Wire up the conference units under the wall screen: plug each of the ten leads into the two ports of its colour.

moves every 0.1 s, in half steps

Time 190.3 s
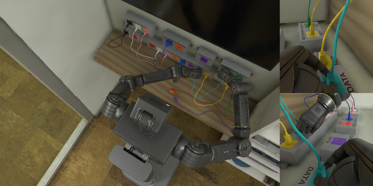C570 R601839402536570562412502548007t516526604i513553606m506538552r492536547l482535543e604832296 L570877421539566564413504550007t512474605i513447606m506463553r491464547l482465542e461848391

R491486482508510497500t500495500i500505499m500500502r500499501l500499501 L492490491501500502500t501505500i500495500m500500501r500501501l500500501
R485478457513516494500t498496500i500505499m500499505r500499504l500499503 L487482487504500502500t501505500m500501505l500501503
R478474431518522491500t497497500i499503499r500499503e499514423 L481476481505500504500i499498500m500501506r500502505l501501505
R471482405523524488500m499500505r500499506l501498503e493516391 L471476476507498503500t500501500m500501506r500501503l500500504
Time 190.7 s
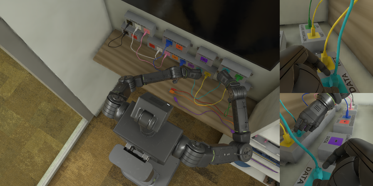C570 R600836396543565563417502555013t515521604i513558605m506537556r492535550l482534546e605833288 L569875419539566565413502550014t513479605i513442606m506464557r491465549l482466545e459848390

R468496388524526485500t498500500m499500505l501499504e483514371 L460480473510496501500m500500505r500501506l500500502
R465524387521526485500m500500502e468520366 L449488471511494498500m500500502l500500501
R462550398515528486500m500500502r500500502 L439494470513492494500m500500502r500501504l500500501
R460580414510530489500m500500502l500500501 L433498469515490493500r500500502
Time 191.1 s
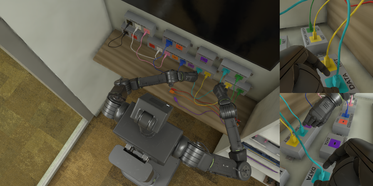C570 R595839377558553562426500568014t513521604i513558605m505537560r492534555l482533549e600836266 L561872415537561570412500547014t513479605i512442606m506464561r492466554l481466548e451852387

R459600424505532492500 L433500469515488493500l500500501
R458612429504534495500e369582422 L435500468515488493500m499499501l501501502
R458616429504534495500m500500501e346580427 L437500464513486494500
R461616430502536496500e327568431 L440500457511484495500
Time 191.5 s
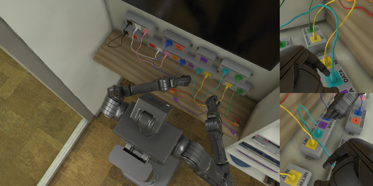C570 R589856364570548552441500580013t513521604i513558605m505537562r492534555l482533550e580849251 L549872409534554577409500541014t513479605i512442606m505464563r492466556l482467550e441857378

R466614431501536494500t500499500i500501500 L443502451508482497500
R480600437499538498500 L448502447506480499500
R496584444499540503500 L452504445506480499500
R517562452498542508500 L455506443506478499500
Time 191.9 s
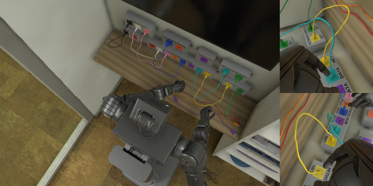C570 R585872354580547538457499590015t513520604i513559605m505537562r492534555l482533550e551856243 L541872402527550582405500532014t513479605i513442606m505463563r492466556l482467550e434862365

R533546455497546511500 L454506441506478499500
R543538456499546513500 L454504441504478500500
R547536459500548514500e449514525 L454504441504480500500
R547534459500548514500e478512521 L455506443504480500500
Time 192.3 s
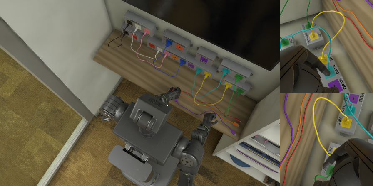C570 R591881345584552516482498598015t513520604i513559605m505537562r492534555l482533550e536858246 L533873392517548586402500519014t513479605i513442606m505463563r492466556l482467550e430865350

R548532460499548513500e501512521 L460510447503478498500t499501500i500499500
R548532460499548513500e512510519 L475518459500478500500
R549532462499546513500e512512523 L492530472496478500500
R551532461499546513500e518512524 L509542487490480499500t500501500
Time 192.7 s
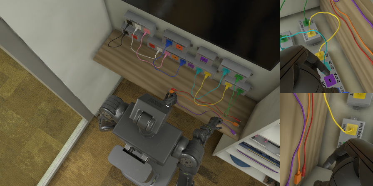C570 R599887337580559492511498599015t513520604i513559605m505537562r492534555l482533550e537860249 L526875384506547588400500507015t512480605i513441606m505463563r492466556l482467550e429865336

R552532463500548512500e516514530 L521552499487480499500e542510476
R552532470499548510500e526516533 L525556506485480498500e545510500
R553530479500548507500e529518546 L526556507486480500500e546510516
R555526489500548504500e538520554 L527556509483480499500e545510524
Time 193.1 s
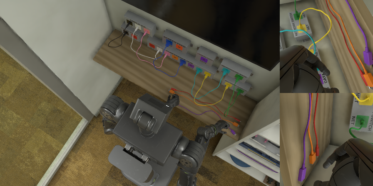C570 R610894330569565468542500591015t513520604i513559605m505537562r492534555l482533550e541863254 L530886383494554584400501493016t512480605i513441606m505463563r492466556l482467550e436867334

R557522497498548501500e534520566 L527556509483480499500e548508512
R559520503500548500500e527522577 L526554507485480498500e549506503
R554520504499544498500 L525552506486482500500e545504505
R543516504499536498500 L519540504490486499500e535504514
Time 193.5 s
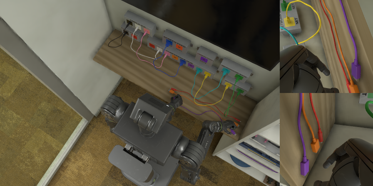C570 R620898329557565450566500575015t513520604i513559605m505537562r492534555l482533550e546866267 L534896385485562577402500481016t512480605i513441606m505463563r492466556l482467550e444868336

R527510502499524498500 L511528503492490498500e523502518
R514504500500514500500 L506516501494494499500e513502513
Le506500506
hold
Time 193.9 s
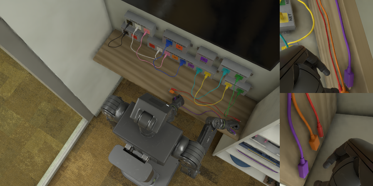C570 R623900329551565443574500567015t513520604i513559605m505537562r492534555l482533550e548867273 L536900385482565574403500476016t512480605i513441606m505463563r492466556l482467550e447868338

hold
L497498499
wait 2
R498498501 L497498499
hold
L497498499
hold
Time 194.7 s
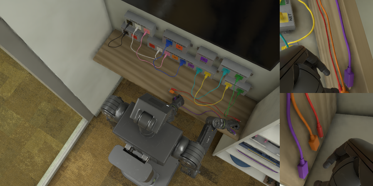C570 R624900330551565443574500567015t513520604i513559605m505537562r492534555l482533550e548867273 L536900385482565574403500476016t512480605i513441606m505463563r492466556l482467550e447868338

hold
R497502499500502500500 L497502499500496500500
R497506499500506500500 L497506499500490500500
R497514502500512500500 L499514498500482500500
R495520503500518500500 L499522498502474499500
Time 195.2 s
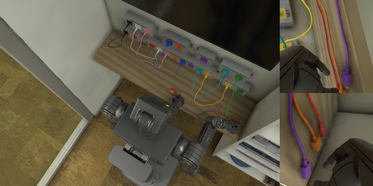C570 R623902330548565441577500564015t513520604i513559605m505537562r492534555l482533550e547868275 L536901385477565572405500469016t512480605i513441606m505463563r492466556l482467550e449868336

R495528503500520500500 L499528498502474499500
R495532503499516498500 L499532498500476500500
R497528502499510498500 L499528498500484500500
R496524500500506500500t500502500i500498500 L497524499500490500500t500496500i500505500
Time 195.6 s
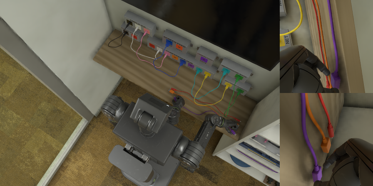C570 R623907330543564437583500556015t513520604i513559605m505537562r492534555l482533550e546868281 L536907385467565569410500457016t512480605i513441606m505463563r492466556l482467550e455868333

R496516500t500504500i500496500 L497516499t500494500i500507500
Rt500504500i500496500 L497510499t500494500i500507500
R497504499500498500500t500504500i500496500 L499504498500498500500t500494500i501508500
Rt501504500i501495500 Lt500495499i501509499
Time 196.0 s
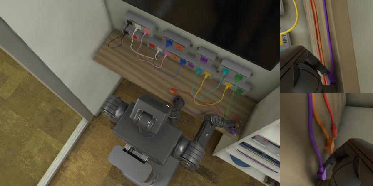C570 R622908330543565437583500556010t512524604i512557606m505537562r492534555l482533550e546868281 L536908385466565569410500456007t512474605i512446607m505463563r492466556l482467550e456868333

Rt501504500i501494500 Lt500496500i501510499
R499502498t501504500i501493500 Lt501492498i502513496m500500499r500500499
R498500497t501504500i501492499 L494500501t502484494i504520492m501500497r500500497l500500498
R497494495t500504500i501491499 L491496501t503478491i505525488
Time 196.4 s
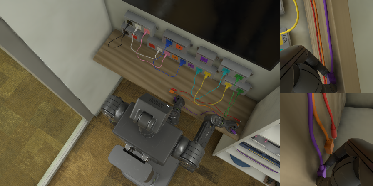C570 R623908330543565437583500556005t512527605i512555606m505537562r492534555l482533550e546868281 L536908385466564569411500455004t512472605i514448607m505463561r492466554l482467549e456868333

R495484492501498502500 L482484502m500500497l501500498
R492472491500494500500t501508497i502490497m500500499r500500499 L473474503t503478491i504525489m500500497r500500498l501499498
R488458489500486500500t502515494i503485494m500500497r500500497l500500498 L463458504500502500500t502484495i503518494r500500498
R484450486500478500500t502512496i502490496l501500498 L455452504t502489497i502512496m500500497r500500498l500500498
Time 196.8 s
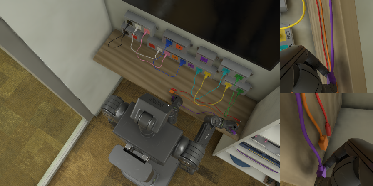C570 R621903329546565439580500560004t512527604i514552606m505537561r492534554l482533549e545868278 L531903386466565568410500456005t512473605i514450607m505463558r492466551l483466546e452868332

R483446485500466500500m500500497 L451448505500502500500t502487496i502514495r500500498l500500498
R480448484502458499500i501489497m500500497r500500498l501500498 L454450505t502485495i501516494m500500497r500500498
R480452484500454500500t502513496i502487496r500500498 L459452502t502482494i503518493r500500498l500500498
R479458482500454500500t502516495i502485495m500500497r500500498l500500498 L466456498500500500500t503480493i504520492m500500498r500499498l500499498
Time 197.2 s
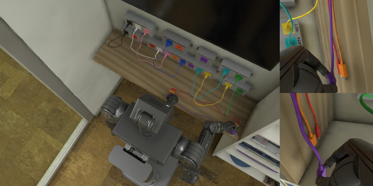C570 R619895327559565452563500578004t513528604i514552606m505537557r492534551l483533546e545866264 L524894387467565568410500457005t513473605i514450606m505463555r492466549l482466544e445868332

R482462483500456500500t502518494i502483494r500500498l500500498 L471464495t502482494i503518493m500500498e472498501
R484468486500460500500t502519492i502481492m500500498r500500498 L478470495t502485495i503516494m500499498r500499499
R489478490501470502500t503521491i504479491m500500498r500500498l500501498 L484478493500500500500t501488496i502512496r500499499l500499499
R491484494501480502500m500500498r500501498 L489484497
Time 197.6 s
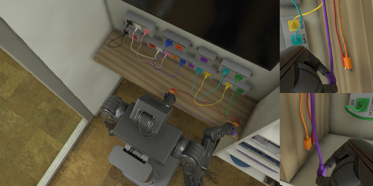C570 R617890325568566467544501590003t513528604i513552606m505537555r492533549l482533544e549861251 L520889386467565568410500457005t513473605i513449606m505462553r492465548l482465543e441867332

Rt502517494i503482493m500500498
R496496498500496500500t501510497i502488496m500501498l500501499 L496496500t501488497i502513496r499499499
Rt501509497i502490497r499501499
hold
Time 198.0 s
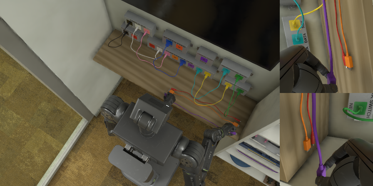C570 R616889325569566469541500591005t513528604i513552606m505538553r492535548l482535543e550859248 L520889386467565568410500457005t513473605i513449606m505462553r491464547l482465542e440867331

Rt500510497
Rr500501499
hold
L500500500
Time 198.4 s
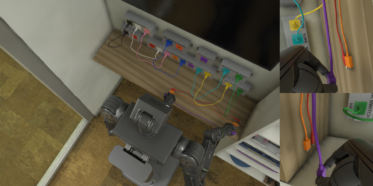C570 R616889325569566469541500591005t513527604i513552606m505538552r491536547l482535543e550859248 L520889386467565568410500457005t513473605i513449607m505462553r491464547l482465542e440867331

L500502500
hold
hold
hold
R487496506501496497500 L499498503500504500500
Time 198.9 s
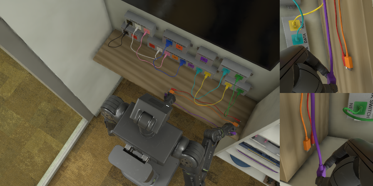C570 R616889325569566469541500591005t513527604i513552606m505538552r492536547l482535543e550859248 L520889386467565568410500457005t513473605i513449607m505462553r491464547l482465542e440867331

R472492515501490497500 L504496507500506500500
R444486531501480497500e495496492 L511492514499512498500
R420482545501472497500e492496491 L517490520499518498500
R401476557501464497500 L521488527499524498500
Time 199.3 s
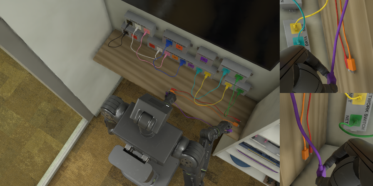C570 R609887330572565476532500595005t513527604i513552606m505538552r492536547l482535543e549859247 L522888388472566570407500462006t513473605i513449606m505462553r491464547l482465542e440868334

R389474564500460496500t502513496i502488496 L525486529500528500500
R383472569500458496500t502515495i502486495 L526484531500530500500
R380472568500456496500t502517494i502484494 L526484531500530500500
R380472568501456497500t502519493i502482493 L527484532500528500500
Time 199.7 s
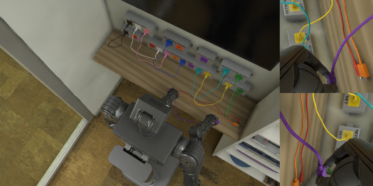C570 R592883340577563491511500599004t513528604i514552606m505538552r492536547l482535543e546859248 L527886392482566573403500477006t513473605i513449606m505462553r491464547l482465542e439867343

R382472567502456496500t503520492i503480492 L527484532499528498500
R383472569502456496500t503521492i504479492 L526486531499528498500
R384470570501456494500 L526486531499530498500t501487496i502514495
R391466571500456496500 L526486531500530500500
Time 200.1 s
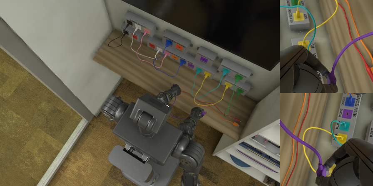C570 R569878354579560514482499598004t513528604i513552606m505538552r492536547l482535543e544862253 L533883399497566575400500496006t513473605i513449606m505462553r491464547l482465542e439866353

R405460574501458497500 L527484532500530500500
R432448580500460500500 L527484532500528500500t502484495i503516494
R461432585498462501500 L527484532500528500500t501487496i502514496
R489418592498464504500 L529484531499528498500t501488496i502513496
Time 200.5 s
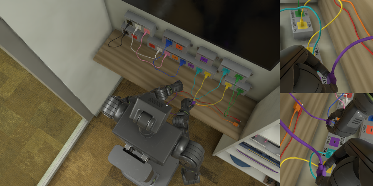C570 R556869369574559532460500592004t513528604i513552606m505538552r492536547l482535543e547866265 L538881404510566575401500513005t513473605i513449606m505462553r491464547l482465542e439863365

R507408595498464504500 L529486531497530499500
R518402597498466504500 L530486533497530499500t501487496i502514495
R523402597498466504500 L529488536500530500500t502485495i503516494
R524406596498466504500 L531488542500528500500t502482494i503518493
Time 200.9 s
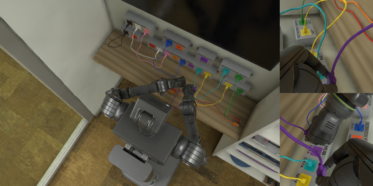C570 R558854386565562545442501582004t513528604i513552606m505538552r492536547l482535543e559866289 L544879410523566571405500531005t513474605i513449606m505462553r491464547l482465542e440857377

R526414595498464504500 L531492546500528500500t502480493i504520492
R529430595499462506500e599432601 L532492548499528498500t502478492i504522491
R535448594497460507500e617416578 L532494548499528498500t503476491i505524490
R541470585497462507500e602418557 L530494545499522498500
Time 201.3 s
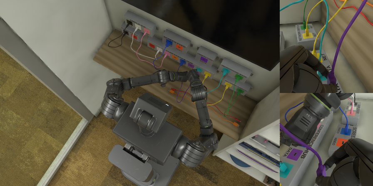C570 R562841404552564557426501567004t513528604i513552606m505538552r492536547l482535543e575855308 L550878419535566566411500546005t513473605i513450606m505462553r491464547l482465542e442850389

R543484572499468506500 L526494538500516500500t503477491
R532492551500478504500 L518494524500510500500
R520494532499486503500 L508494514500506500500t502484494i503518493
L503496505t501489497i502513496
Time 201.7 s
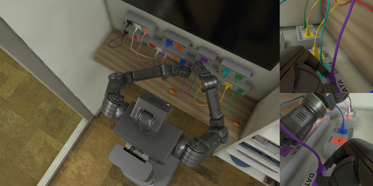C570 R568839414541566563416500555004t513528604i513552606m505538552r492536547l482535543e584846314 L554877424539566564415500553005t513473605i513450606m505462553r491464547l482465542e445844395

R503498505t501515495i502485495 Lt501488497
Rt500510497i501490497r500501500l500501500
Rt501510497 Lt501487496
hold
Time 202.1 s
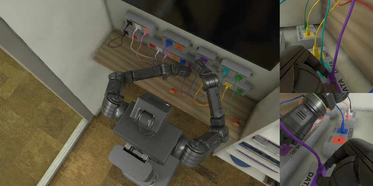C570 R568839416540566563415500553004t513528604i513552606m505538552r492536547l482535543e584846315 L554877425540566563415500553006t513474605i513449607m505462553r491464547l482465542e445844395

hold
hold
R498500497
L500498496
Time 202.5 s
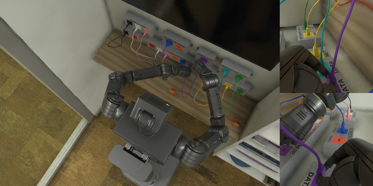C570 R568839416540566563415500553004t513528604i513552606m505538552r492536547l482536543e584846315 L554877425540566563415500553006t513473605i513449607m505462553r491464547l482465542e445844395

R500500496
hold
hold
hold
R507498507495500503500 L505498504497500502500
